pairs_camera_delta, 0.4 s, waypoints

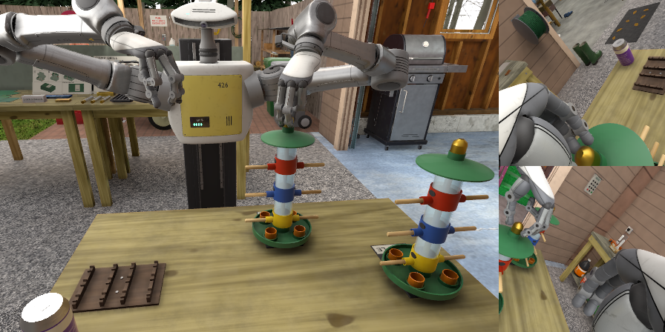R -177 -141 630, 21 94 26, 82 -2 -58, 38, tips 14 24 134, 26 78 135, 7 78 136, -11 43 71. L 92 -109 692, -1 91 42, 41 -38 83, 26, tips 15 -29 134, 26 -72 135, 6 -72 135, -11 -44 67. Base. Camera 513, 1 -91 -41

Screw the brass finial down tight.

R: position x=-1 y=+0 z=+0 grip=+1 thumb thumb_x=+0 thumb_y=+0 thumb_z=+0 index index_x=+0 index_y=+0 index_z=+0 middle middle_x=+0 middle_y=+0 middle_z=+0 ring ring_x=+0 ring_y=+0 ring_z=+0 | L: position x=-1 y=+0 z=-1 rotation rx=-0.2 ry=-33.3 rz=-15.2 grip=-5 thumb thumb_x=+1 thumb_y=-4 thumb_z=+0 index index_x=+0 index_y=+4 index_z=+0 middle middle_x=+1 middle_y=+3 middle_z=+0 ring ring_x=+0 ring_y=+0 ring_z=+5
